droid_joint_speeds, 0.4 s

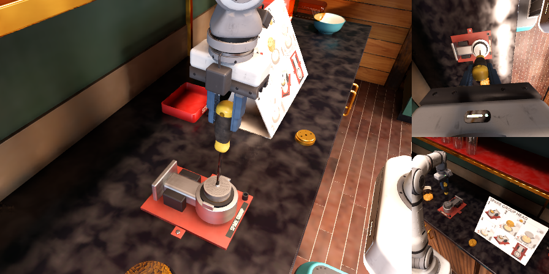R joints -31 13 97 -2 70 -56, 482 247 1185, 2 -3 -100, -100 4 -3, 31. Torso joints 547. Base. Camera 319 640 1506, 34 -68 -65, -88 -47 2

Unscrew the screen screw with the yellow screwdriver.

[0.00, -0.04, 0.06, -0.01, -0.07, -2.14, 1.00, 0.000, 0.000, 0.000, 0.000]
